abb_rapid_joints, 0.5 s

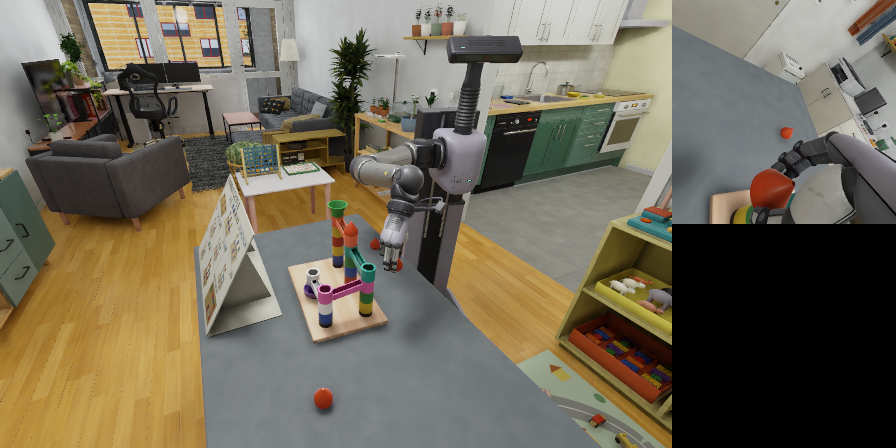R joints 90 62 105 81 -121 -80 50, 593 -378 178, 1 0 -100, 84 -54 0, 31, tips 13 15 104, 20 59 105, 6 58 105, -8 36 47. Torso joints 725. Base. Camera 1197 -569 636, -87 7 -49, 9 100 0
MoveAbsJ [89.7,62.5,104.7,80.6,-120.8,-79.7,49.9], vmax, fine, tool0;
g_MoveTo 31.1;
Set_thumb [13.1,15.2,104.2];
Set_index [19.9,59.4,105.3];
Set_middle [5.5,58.3,105.4];
Set_ring [-8.5,35.9,47.1];
Set_torso [725.4];
Set_base [0.0,0.0,0.0];

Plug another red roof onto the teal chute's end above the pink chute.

MoveAbsJ [94.0,64.5,104.8,71.2,-117.1,-78.7,37.8], vmax, fine, tool0;
g_MoveTo 15.8;
Set_thumb [14.5,38.9,98.3];
Set_index [18.9,47.9,102.3];
Set_middle [4.4,45.8,100.4];
Set_ring [-8.4,35.6,47.8];
Set_base [-0.2,-0.1,0.0];
